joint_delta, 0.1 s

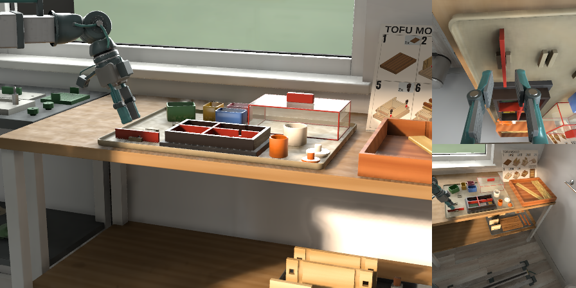R joints 41 89 39 57 -18 -74 51, 467 -455 67, 0 -39 -92, 100 0 0, 30. Torso joints 640. Base. Camera -1052 -1285 467, 90 36 -27, 37 -93 0

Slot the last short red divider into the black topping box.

R501476500500498523507500
